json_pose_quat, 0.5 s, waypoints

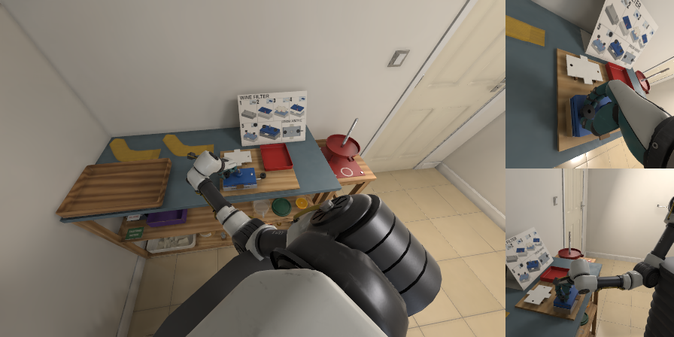R 520 -285 891, -1 0 -100, 40 -92 0, 24, tips 15 27 124, 24 66 126, 6 67 125, -9 40 61, -21 40 55. Base. Head -41 50. Camera 51 -53 1539, 49 -42 -77, -65 -76 0
{"arm": {"position": [0.520, -0.285, 0.891], "rotation": [0.002, -0.979, -0.202, 0.003], "gripper": 0.024, "thumb": [0.015, 0.027, 0.124], "index": [0.024, 0.066, 0.126], "middle": [0.006, 0.067, 0.125], "ring": [-0.009, 0.040, 0.061], "little": [-0.021, 0.040, 0.055]}, "base": [0.000, 0.000, 0.000], "head": [-0.711, 0.868]}

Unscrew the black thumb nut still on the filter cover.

{"arm": {"position": [0.519, -0.286, 0.891], "rotation": [0.002, -0.707, -0.707, 0.000], "gripper": 0.009, "thumb": [0.018, 0.052, 0.116], "index": [0.022, 0.053, 0.121], "middle": [0.005, 0.056, 0.121], "ring": [-0.010, 0.040, 0.057], "little": [-0.021, 0.041, 0.052]}, "base": [0.000, 0.000, 0.001]}
